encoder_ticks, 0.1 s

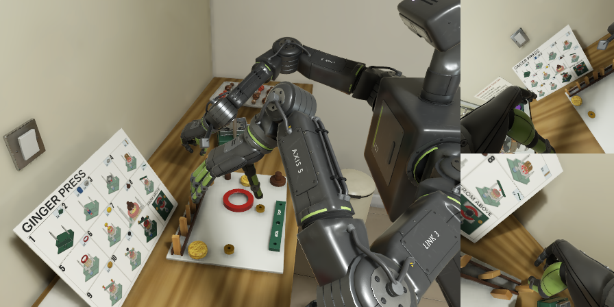R joints 104 28 -117 88 57 -77 77, 602 -211 139, -2 -34 -94, 97 -23 7, 12, tips 15 28 124, 15 66 125, 6 44 74, -10 40 65, -21 39 59. L joints 90 51 -59 121 71 -102 62, 449 196 307, 0 0 -100, -100 0 0, 96, tips 15 12 123, 21 -106 124, 4 -106 125, -13 -107 122, -28 -104 102. Torso joints 441. Base. Camera 385 726 736, 9 -84 -54, -99 -11 -1
3226,2364,714,3051,2698,1177,2923,12,15,28,124,15,66,125,6,44,74,-10,40,65,-21,39,59,3068,2630,1382,3429,2855,887,2752,96,15,12,123,21,-106,124,4,-106,125,-13,-107,122,-28,-104,102,441,0,0,2048

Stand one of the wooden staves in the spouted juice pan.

3205,2275,718,3024,2703,1160,2914,16,15,25,124,14,69,126,6,43,75,-10,40,66,-21,39,60,3068,2630,1382,3429,2856,887,2752,96,15,12,123,21,-106,124,4,-106,125,-13,-107,122,-28,-104,102,440,0,0,2048
